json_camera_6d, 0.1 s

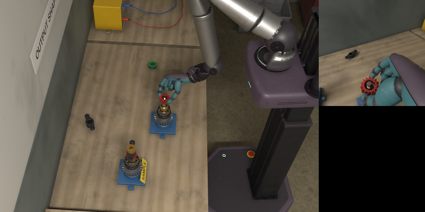R 21 -36 1756, -45 85 28, -75 -53 40, 21, tips 15 21 124, 16 69 125, 7 45 63, -11 42 56, -22 41 51. Base. Camera 1536, 2 -62 -78
{"arm": {"position": [0.021, -0.036, 1.756], "rotation": [-0.483, 0.032, -0.875, -0.751, -0.528, 0.396], "gripper": 0.021, "thumb": [0.015, 0.021, 0.124], "index": [0.016, 0.069, 0.125], "middle": [0.007, 0.045, 0.063], "ring": [-0.011, 0.042, 0.056], "little": [-0.022, 0.041, 0.051]}, "base": [0.000, 0.000, 0.000]}

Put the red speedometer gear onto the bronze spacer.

{"arm": {"position": [0.020, -0.019, 1.776], "rotation": [-0.480, 0.037, -0.877, -0.756, -0.525, 0.391], "gripper": 0.006, "thumb": [0.017, 0.042, 0.119], "index": [0.018, 0.049, 0.119], "middle": [0.007, 0.045, 0.063], "ring": [-0.011, 0.042, 0.056], "little": [-0.021, 0.041, 0.051]}, "base": [0.000, 0.000, 0.000]}
